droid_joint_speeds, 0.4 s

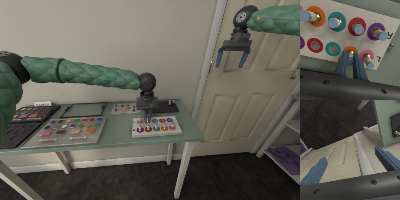R joints 129 50 -113 89 -66 99 -145, 801 -383 296, 0 0 -100, 0 100 0, 110. L joints 109 36 -105 119 -79 79 -91, 639 51 42, 0 0 -100, -16 99 0, 14. Torso joints 448. Camera 152 4 433, 87 6 -49, 7 -100 0

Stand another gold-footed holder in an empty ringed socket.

[0.00, 0.00, 0.00, 0.00, 0.00, 0.00, 0.00, 0.00, 0.00, 0.00, 0.00, 0.00, 0.00, 0.00, 0.00, 0.76, 0.000]
